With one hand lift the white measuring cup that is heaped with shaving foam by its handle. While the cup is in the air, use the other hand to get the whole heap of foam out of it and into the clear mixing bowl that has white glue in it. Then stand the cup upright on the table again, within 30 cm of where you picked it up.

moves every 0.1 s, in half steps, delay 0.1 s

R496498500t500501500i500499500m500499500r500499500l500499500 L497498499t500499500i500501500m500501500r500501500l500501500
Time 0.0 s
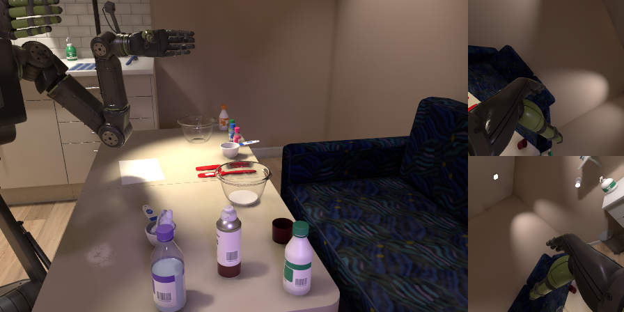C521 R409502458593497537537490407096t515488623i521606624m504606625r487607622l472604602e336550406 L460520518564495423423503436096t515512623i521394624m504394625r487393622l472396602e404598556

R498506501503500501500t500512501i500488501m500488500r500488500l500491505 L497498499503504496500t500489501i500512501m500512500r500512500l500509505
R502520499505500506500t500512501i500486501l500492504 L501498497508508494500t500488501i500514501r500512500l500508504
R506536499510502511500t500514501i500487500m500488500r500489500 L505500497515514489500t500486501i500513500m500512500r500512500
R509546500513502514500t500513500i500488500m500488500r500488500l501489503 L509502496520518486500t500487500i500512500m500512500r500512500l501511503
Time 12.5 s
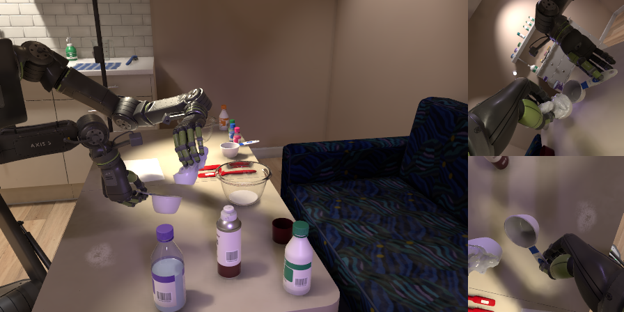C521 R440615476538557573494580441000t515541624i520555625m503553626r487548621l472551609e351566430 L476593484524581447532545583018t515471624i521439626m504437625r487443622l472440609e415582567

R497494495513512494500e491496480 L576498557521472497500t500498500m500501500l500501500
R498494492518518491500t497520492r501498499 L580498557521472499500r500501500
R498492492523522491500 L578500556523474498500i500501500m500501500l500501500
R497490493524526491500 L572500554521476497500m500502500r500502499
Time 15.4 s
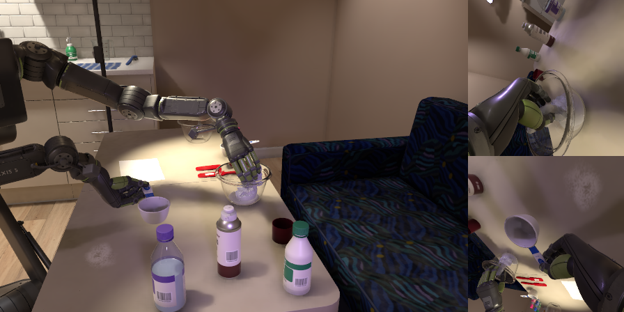C521 R442610472577515562493599485000t515541624i520555625m503553626r488548621l472551609e336579419 L510618506540591494490510599039t515480625i521426625m504426625r488428622l472428610e420574558

L496496502l500494499
Rt498519492m501493496r500498499
hold
hold
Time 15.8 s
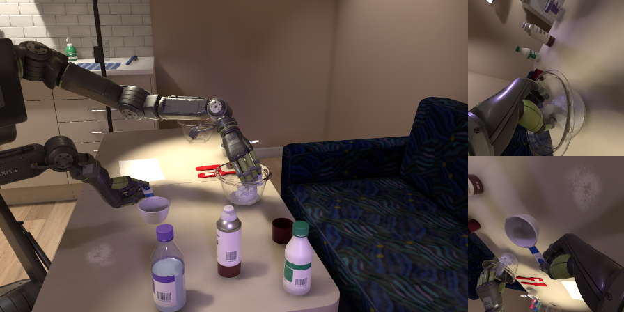C521 R442610472577515562493599485000t515541624i520555625m504553625r487548621l472551609e336579419 L510618506540591494490510599044t515483624i521424625m504424626r487423621l472422609e420574558

hold
hold
R497520499501500502500 L493474499
R497542499 L489450501
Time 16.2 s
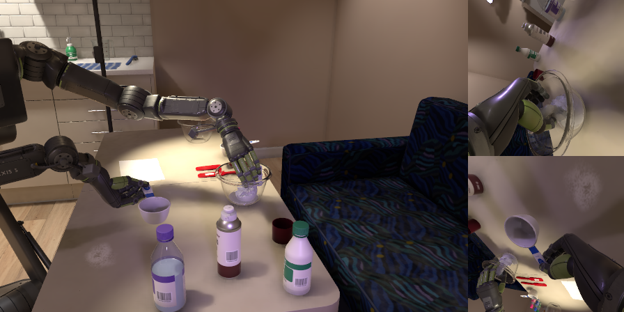C521 R442612471577516562492599485000t515541624i520555625m504553625r487547621l472551609e336580420 L509616506540592494490510599044t515483624i521424625m504424626r487423621l472422609e420574559

R498550501504500503500 L486432502
R498548501505500506500 L481422502
R497538499506500508500 L474414501
R497534499507500510500 L466412503e502480537
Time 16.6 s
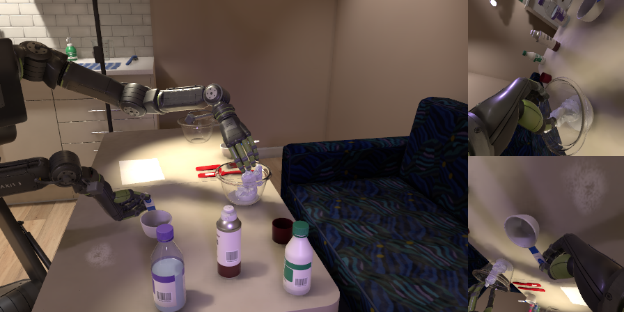C521 R442623472576517563488599488000t515541624i520555625m504553625r487547621l472551609e336584424 L506600507540591494490510599044t515483624i521424625m504424626r487423621l472422609e421572566

R497528499508502507500 L462420505
R497522499507502505500 L462428505
R497512499504500505500i500489495m501494497 L470446503
L479462501
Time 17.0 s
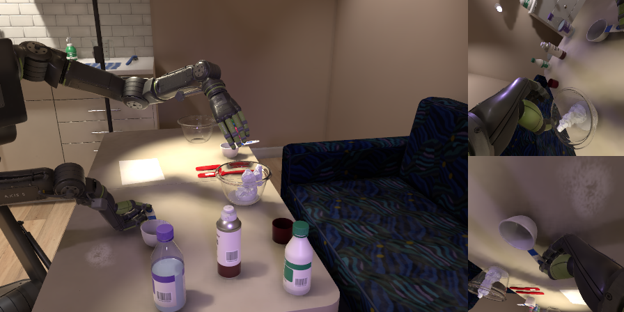C521 R442628472576517563483598493000t514539625i521553624m504553625r487549621l472551609e336585426 L499585508540591494490511599044t515483624i521424625m504424626r487423621l472422609e421568573

Rt499522491i500491496m501495497r501496498 L489480501500500500500
L496492500
hold
hold
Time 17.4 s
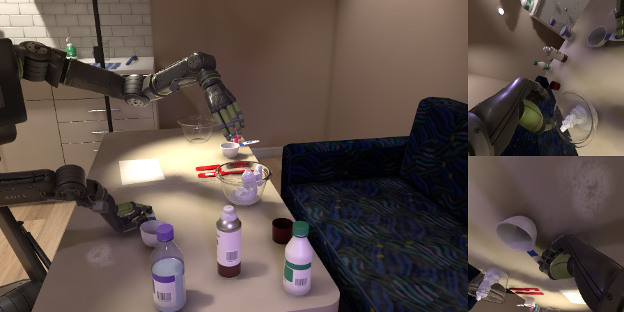C521 R442628472576518563483598493000t514539625i522553624m505553625r487549621l472551609e336585426 L497583508540591494490511599044t515483624i521424625m504424626r487423621l472422609e421568573

R497496499495500503500t499511497i499496499m500497499r501498499
R497496499492500506500t499500500i499500500m499500500r500500501
R498494501488500508500t500498500i500502500m500502500r500502500l500502500
R498494501486500509500t500496500i501504500m500504500r499505500l500505500
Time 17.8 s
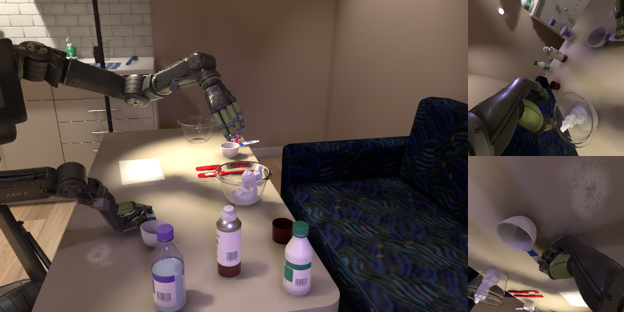C521 R442628471575524562479597487002t514537625i521554625m504554626r487550622l472551609e338583426 L497583508540591494490511599044t515483624i521424625m504424626r487423621l472422609e421568573

R498492501486500509500t500490499i501511500m501511500r499516500l500515500
R498492501488500508500t500487499i500514500m500512500r500512500l500514500
R498494501490500507500t500492499i499509500r501510500l500509500
R495496498493500503500t501497500r501506500l500506500
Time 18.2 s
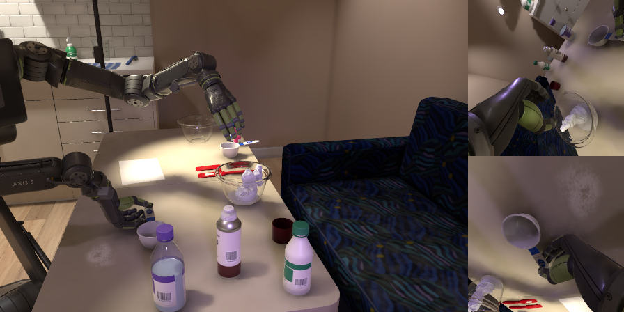C521 R442627472573534559473594479026t514526624i522567625m504566626r487564622l472566609e342580427 L497583508540591494490511599044t515483624i521424625m504424626r487423621l472422609e421568573

R482496486496500502500
R465494473t501495500i500505500m500505499r500507500l500508500e479496466
R453488463495500504500t500493500i500507501m500507500r500507500l500508500
R450476460493500508500t500494500
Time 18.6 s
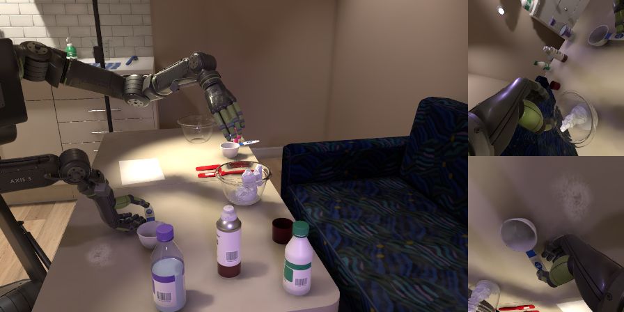C521 R436626466572538558471593476035t515522624i521572625m504571625r487572622l472574610e337578420 L497583508540591494490511599044t515483624i521424625m504424626r487423621l472422609e421568573

R456450468494500510500
R466426476494498510500
R476422483495498507500
R481428484495500507500e505456478
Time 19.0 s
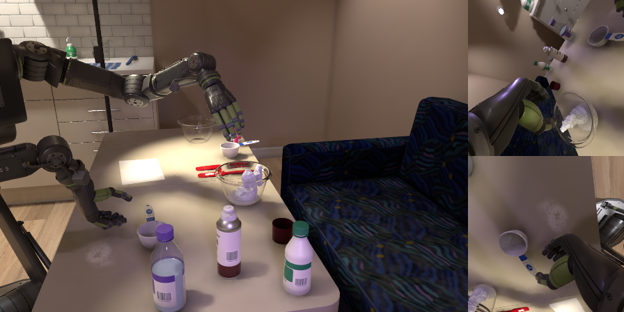C521 R428614460569545556465589471040t515519624i521574626m504574626r487574622l472576610e334572413 L497583508540591494490511599044t515483624i521424625m504424626r487423621l472422609e420568573

R484446490
R488464494497500504500
R494480496
hold
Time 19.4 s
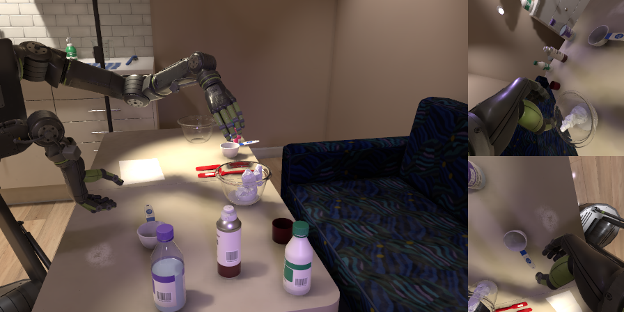C521 R426606459568549555462587469040t515519624i521574626m504574626r487574622l472576610e335567410 L497583508540591494490511599044t515483624i521424625m504424626r487423621l472422609e421568573

hold
R497498499
hold
hold
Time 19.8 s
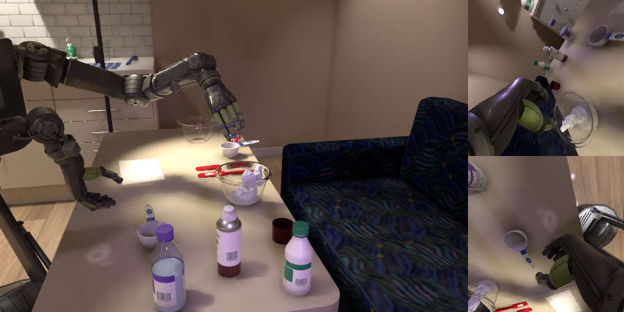C521 R426605459568549555462587469040t515519624i521574626m504574626r487574622l472576610e335567410 L497583508540591494490511599044t515483624i521424625m504424626r487423621l472422609e421568573

hold
hold
hold
hold
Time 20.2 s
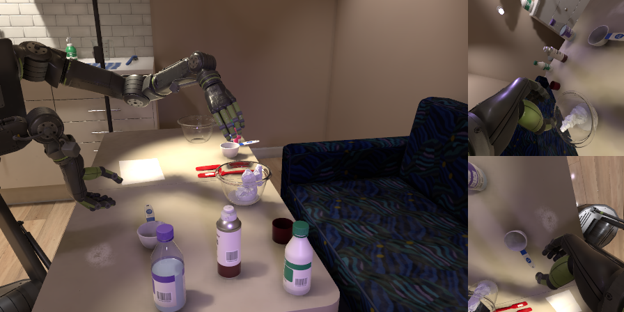C521 R426605459568549555462587469040t515519624i521574626m504574626r487574622l472576610e335567410 L497583508540591494490511599044t515483624i521424625m504424626r487423621l472422609e421568573

hold
hold
hold
hold
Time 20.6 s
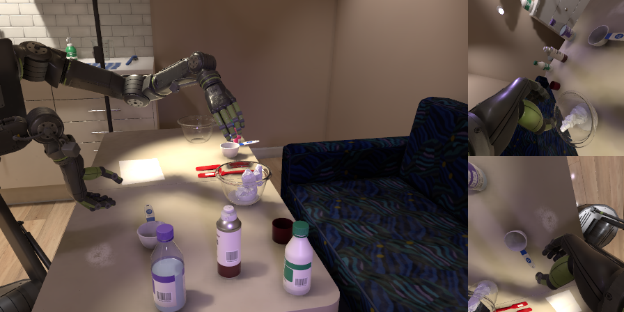C521 R426605459568549555462587469040t515519624i521574626m504574626r487574622l472576610e335567410 L497583508540591494490511599044t515483624i521424625m504424626r487423621l472422609e421568573

hold
hold
hold
hold
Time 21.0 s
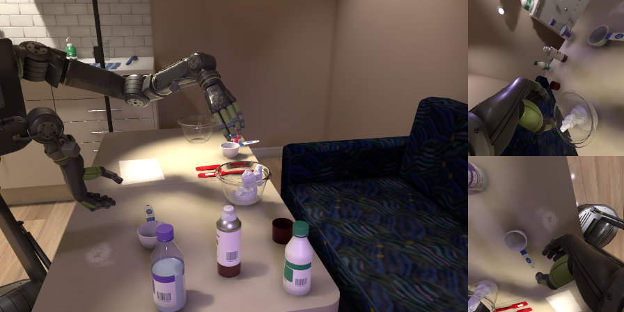C521 R426605459568549555462587469040t515519624i521574626m504574626r487574622l472576610e335567410 L497583508540591494490511599044t515483624i521424625m504424626r487423621l472422609e421568573

done
